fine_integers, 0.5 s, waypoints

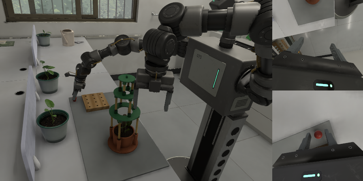R 703 -521 50, 34 -6 -94, -16 -99 0, 48. L 531 200 413, 0 0 -100, -90 43 0, 90. Base. Camera 814 666 773, -38 -78 -49, -92 39 8
70313,-52149,4973,30530,-2489,5373,4752,53136,20012,41307,16775,-26546,-51,9040,0,0,0

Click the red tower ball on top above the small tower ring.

70327,-52174,3360,30523,-2496,5408,4752,53100,20009,41327,16776,-26546,-45,9040,7,0,-1
